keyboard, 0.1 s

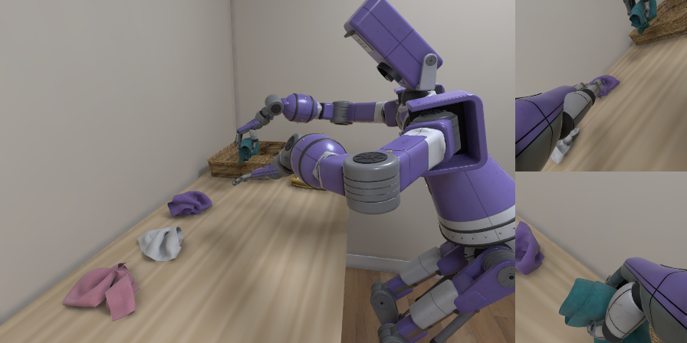R -60 350 1392, -9 100 2, -97 -9 21, 21, tips 15 25 124, 21 61 125, 4 61 125, -12 57 122. L 11 390 945, -13 98 11, 74 17 -65, 30, tips 55 -104 74, 27 -143 97, 4 -153 102, -17 -145 97. Base. Camera 1333, -1 30 95, 100 3 0

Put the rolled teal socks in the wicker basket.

R> x3 B 0 -4 0.0
